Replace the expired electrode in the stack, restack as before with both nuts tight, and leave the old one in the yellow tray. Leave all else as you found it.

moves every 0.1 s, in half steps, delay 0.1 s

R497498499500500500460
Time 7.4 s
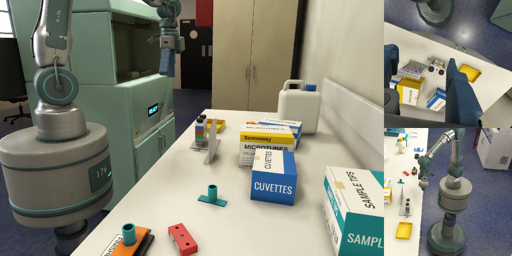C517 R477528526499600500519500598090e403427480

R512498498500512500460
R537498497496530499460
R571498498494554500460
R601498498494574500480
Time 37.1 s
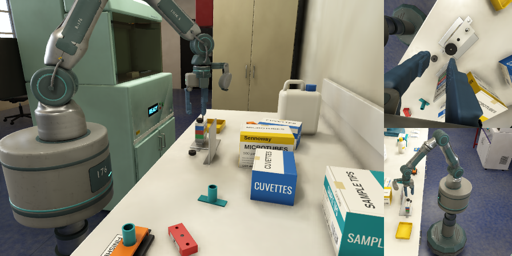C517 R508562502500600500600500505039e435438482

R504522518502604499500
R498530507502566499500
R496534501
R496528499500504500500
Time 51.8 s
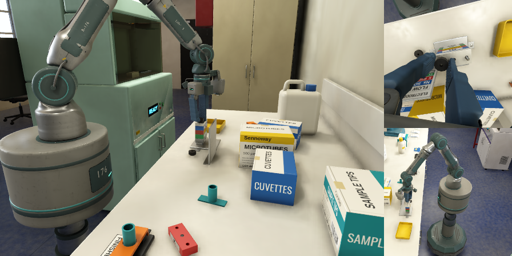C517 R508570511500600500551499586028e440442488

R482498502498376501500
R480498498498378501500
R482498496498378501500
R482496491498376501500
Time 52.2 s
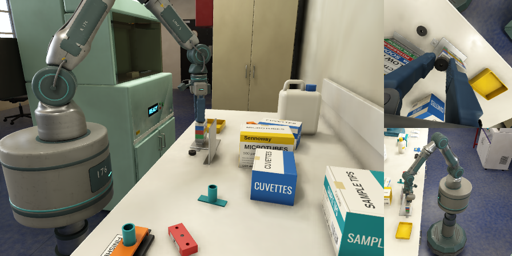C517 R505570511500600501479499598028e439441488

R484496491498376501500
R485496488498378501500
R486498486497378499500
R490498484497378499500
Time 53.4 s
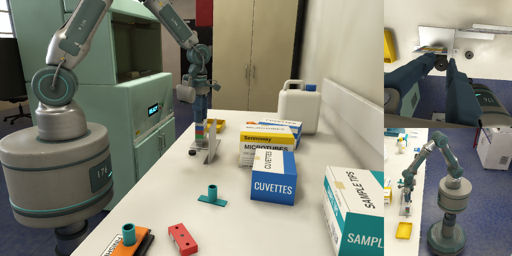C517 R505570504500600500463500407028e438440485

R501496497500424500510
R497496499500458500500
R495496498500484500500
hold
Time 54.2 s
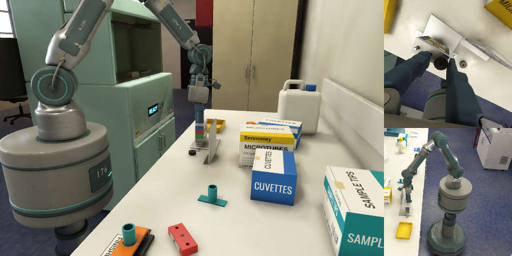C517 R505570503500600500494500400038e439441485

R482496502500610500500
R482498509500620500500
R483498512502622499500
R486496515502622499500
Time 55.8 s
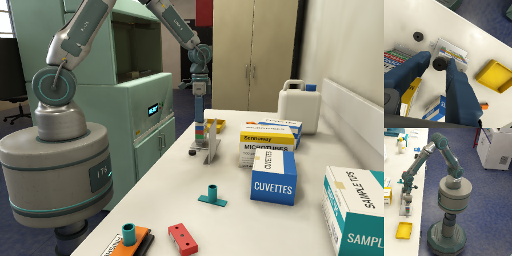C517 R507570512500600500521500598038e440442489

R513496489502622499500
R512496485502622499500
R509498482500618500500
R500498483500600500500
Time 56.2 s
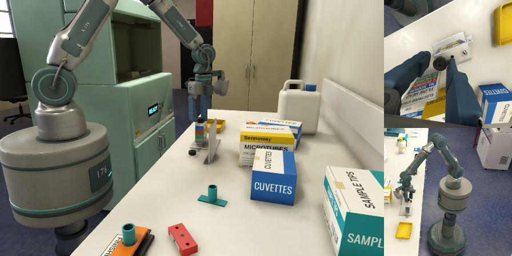C517 R510570510500600501587500549038e441443488

R493496487500574500481
R493496492499540498500
hold
R494498496500502500500
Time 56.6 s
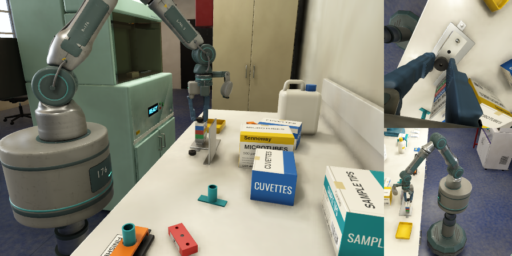C517 R510570508500600500600500507029e441442487

hold
hold
R494498500498472501500
R493496505498442501500
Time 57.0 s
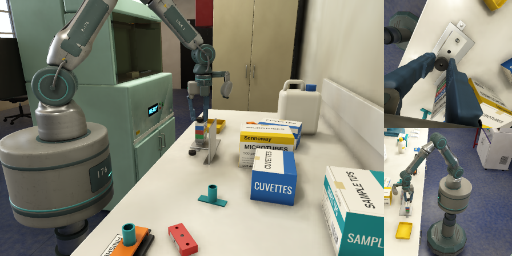C517 R510570508500600501600499507028e441442487

R492496507498410501500
R489496510500390500500
R486496509498378501500
R484496508498374501500
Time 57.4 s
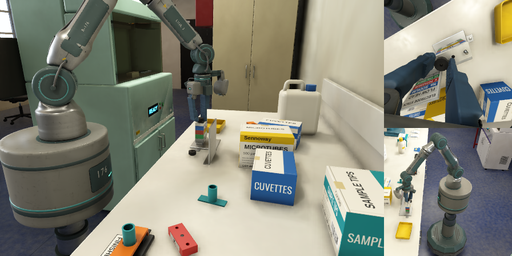C517 R509570510501600500577499564028e441442487

R480496505498374501500
R480496503499376503500
R480496498499376503500
R480496497498376501500
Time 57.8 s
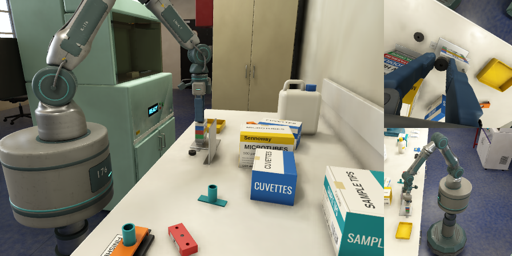C517 R506570511500600501491499600028e439441488

R480496492498376501500
R481494490498376501500
R485494488498376501500
R486494486498378501500
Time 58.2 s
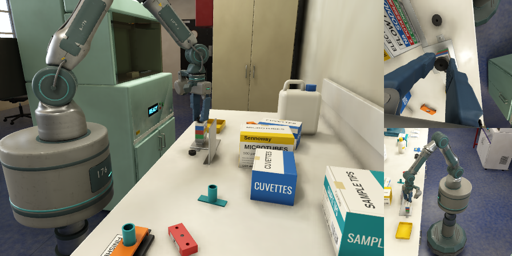C517 R503570509500600501419500559028e437440487

R490494484497378499500
R492494484497376499500
R496494482497376499500
R498494484497376499500
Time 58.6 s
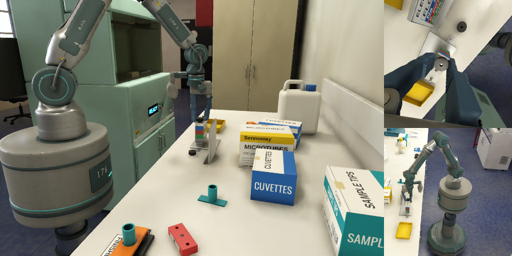C517 R503570507500600501401500489028e437440486

R501494485499376498500
R504494486499376498500
R505494490499376498500
R507494491499378498500
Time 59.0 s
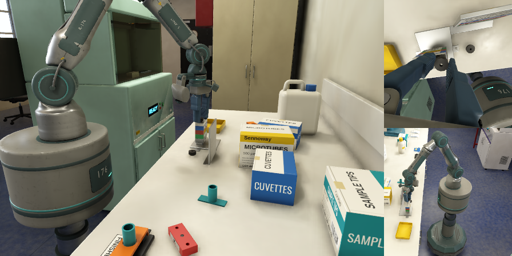C517 R504570505500600501442500418028e437440485

R506494494499396498500
R503494497499420498500
R499496498498454501500
hold
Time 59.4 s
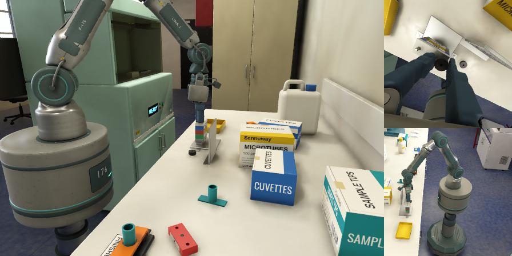C517 R506569504501600500503500400028e438440485

hold
hold
R495482498
R491468493501506502500
R478456463502542499500
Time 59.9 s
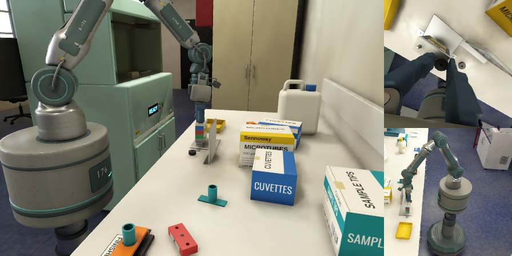C517 R506569504500600500507500400028e438440485

R465460430502584499500
R454472400500608500500
R450490388499614503500
R453516396499614503500
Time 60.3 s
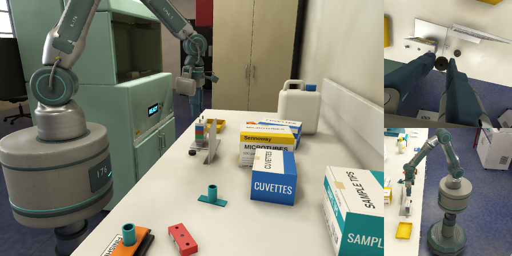C517 R499561490500600501452501412028e427434476

R459538415498614501500
R471570447498614501500
R482594474498614501500
R490610497500608500500
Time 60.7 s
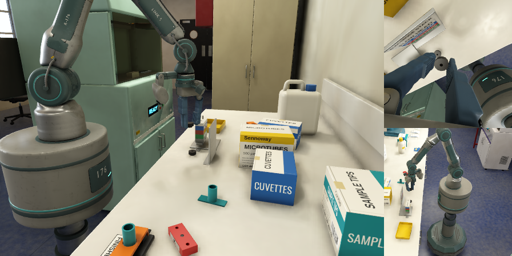C517 R492568475500600501407500463028e428434472

R496610506500596500500
R496594508500560500500
R499572503500526500500
R498542501
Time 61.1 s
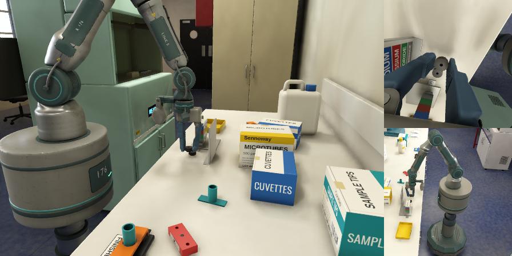C517 R492590475499600500403499526028e445443473

R497522499501500497500
hold
R497500499
hold
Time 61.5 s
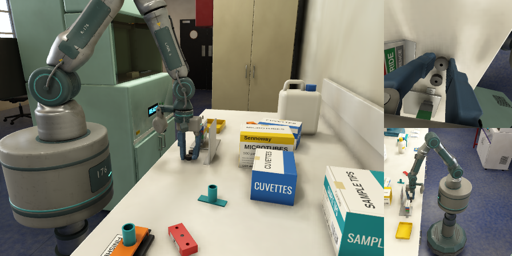C517 R492596476500600500404500528028e449447473

hold
R497498499
hold
hold
hold
R498498501500500500516
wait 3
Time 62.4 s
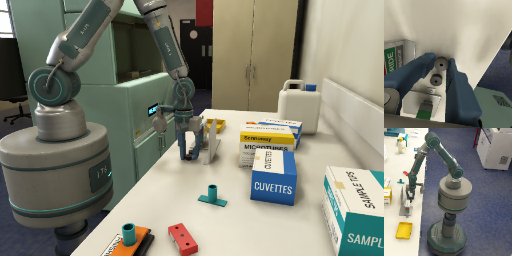C517 R491596476500600500404500528033e449447473

R499498498
hold
R497496499
R494494500
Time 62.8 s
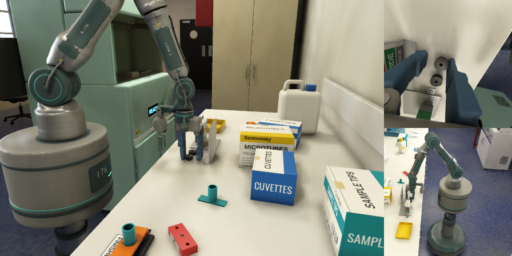C517 R492596476500600500404500527044e450447473

R492484501
R494464500
R496438499
R496410499
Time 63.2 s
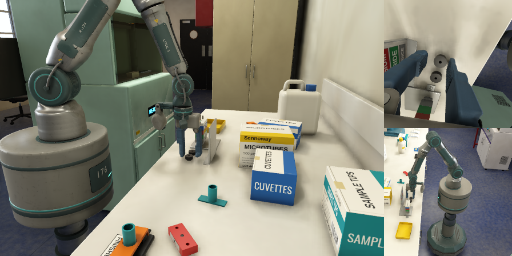C517 R491590476500600500404500527044e444443473

R497390503
R501376508
R506382523
R516402556
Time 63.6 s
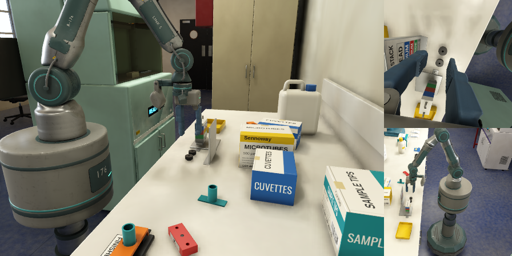C517 R491570477501600500404501527044e431435473

R526432591
R534464615
R535488623
R533502624
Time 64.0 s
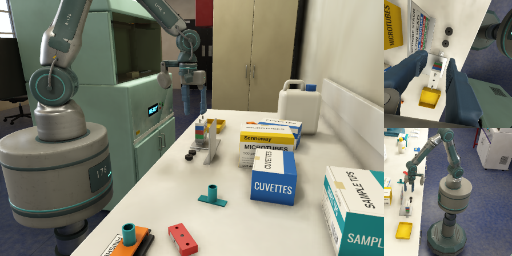C517 R496558495500600500404500527044e424433478

R530510608
R520520580
R512522547
R505514520
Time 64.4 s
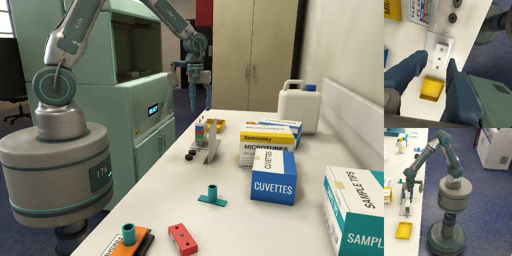C517 R502561514500600499404500527044e432437487

hold
hold
R497524499
R500550500
